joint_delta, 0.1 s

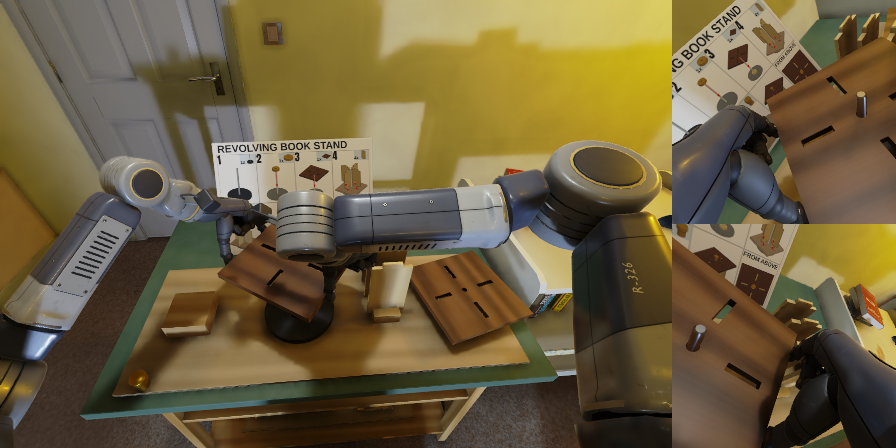R joints 12 103 -94 97 69 -103 115, 477 -44 182, 0 -2 -100, 84 -55 1, 60, tips 11 -4 124, 14 98 126, 6 44 73, -10 40 66, -21 39 59. L joints 39 68 -56 83 72 -80 3, 567 142 180, -11 -18 -98, -84 54 -1, 61, tips 12 5 124, 12 -99 125, 7 -44 73, -10 -40 65, -22 -39 59. Torso joints 535. Base. Camera 119 -5 606, 76 -5 -64, -7 -100 0

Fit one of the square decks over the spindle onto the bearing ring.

R492455452504455534531499t504500501i502500500m500500500r500500500l500500500 L512447470504474539473499t503500500i503500500m500500501r500500500l501500500 B500500500
